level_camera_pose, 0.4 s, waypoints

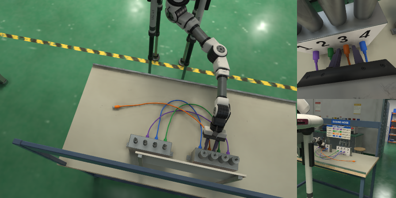R 340 1229 261, -15 72 -68, -98 -2 20, 34. Base. Camera 2149, 1 91 41, 100 -1 0
R585807315485572432402498520034 B500500500

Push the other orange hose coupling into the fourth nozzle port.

R584797327484572432402498521034 B501500500
